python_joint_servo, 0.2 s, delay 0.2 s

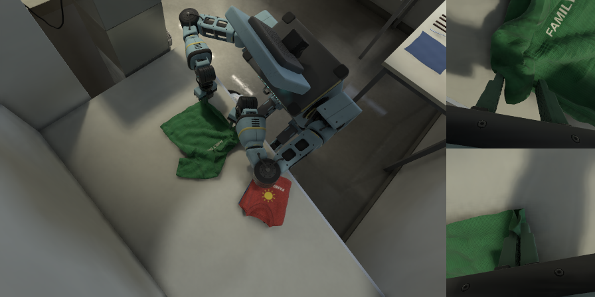R joints 110 61 -89 139 78 -88 -18, 357 -233 30, 1 0 -100, -99 -10 -1, 3. L joints 116 11 -93 128 75 -93 -36, 321 -5 48, 13 -2 -99, 45 -89 8, 44. Torso joints 313. Base. Camera 751 385 1117, -28 -29 -92, -84 54 8
right.servo_j([1.925, 1.057, -1.552, 2.421, 1.357, -1.540, -0.306])
right.gripper.move(0.003)
left.servo_j([2.029, 0.191, -1.626, 2.238, 1.305, -1.626, -0.626])
left.gripper.move(0.044)
torso.move(0.313)
base.move(0.000, 0.000, 0.000)

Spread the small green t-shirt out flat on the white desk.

right.servo_j([1.926, 1.056, -1.552, 2.421, 1.358, -1.540, -0.306])
right.gripper.move(0.004)
left.servo_j([2.063, 0.188, -1.567, 2.237, 1.378, -1.659, -0.594])
left.gripper.move(0.048)
